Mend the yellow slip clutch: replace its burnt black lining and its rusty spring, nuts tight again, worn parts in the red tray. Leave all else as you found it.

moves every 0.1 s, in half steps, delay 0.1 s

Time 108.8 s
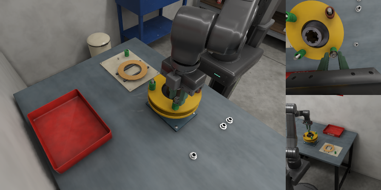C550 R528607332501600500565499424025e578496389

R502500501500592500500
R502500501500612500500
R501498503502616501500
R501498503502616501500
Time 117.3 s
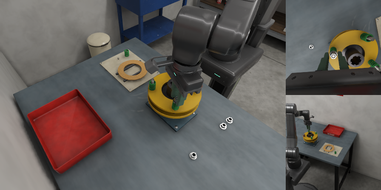C550 R528607332500600500487499599025e579496389

R501498503500616500500
R501498503500616500500
R502498501499616502500
R502498501499616502500
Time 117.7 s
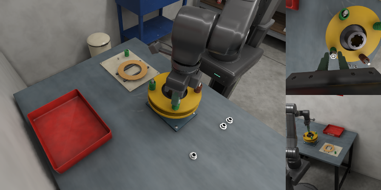C550 R528606332500600501568499573025e579496389

R501498503500610500483
R501498503500570500500
hold
hold
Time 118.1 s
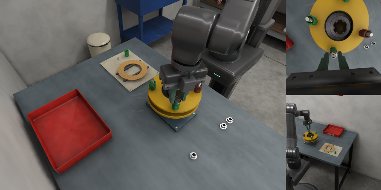C550 R528606332500600501598500520021e579496389

hold
hold
R501498503500492500500
R501498503498452499500
R501498503498408499500
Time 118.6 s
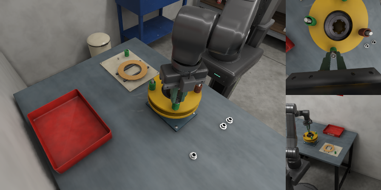C550 R528606332500600501597500526016e579496389

R501498503500388500500
R501498503500384500500
R501498503500384500500
R501498503500384500500
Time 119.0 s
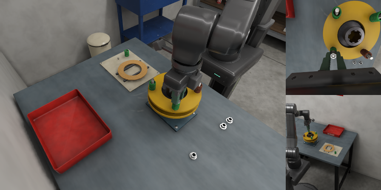C550 R528606332500600500547500588016e579496389

R501498503500382500500
R501498503500382500500
R501498503500384500500
R501498503500384500500
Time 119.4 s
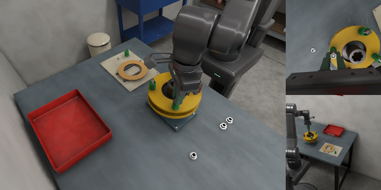C550 R528606332500600500472500596016e579496390

R502498501500382500500
R502498501500382500500
R502498501500384500500
R502498501500384500500
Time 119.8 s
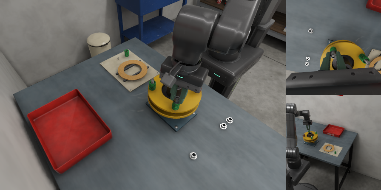C550 R528606332499600500405499531016e579496390

R502498501500382500500
R502498501500382500500
R502498501500384500500
R502498501500384500500
